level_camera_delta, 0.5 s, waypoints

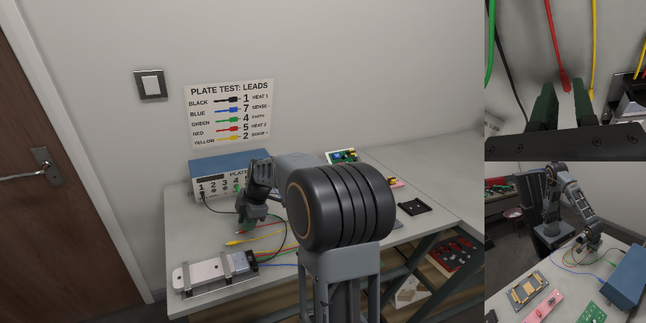R 13 547 464, -22 97 -9, 33 -1 -94, 22. Base. Camera 586, 0 56 83, 100 0 0

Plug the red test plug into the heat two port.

R500523500500500500500 B500500500
